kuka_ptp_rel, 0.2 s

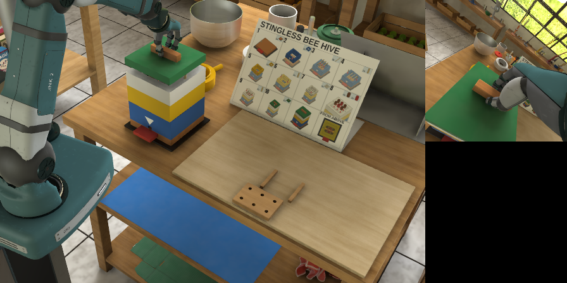R joints -87 19 104 18 13, 68 588 277, -14 5 -99, 24 97 1, 16, tips 15 29 124, 21 60 126, 4 61 125. Torso joints 708. Base. Camera 692 -544 1053, -28 70 -66, 91 41 4

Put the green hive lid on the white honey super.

PTP_REL {A1 0.05, A2 -0.03, A3 0.76, A4 -1.40, A5 0.02}
GRIP(2.0)
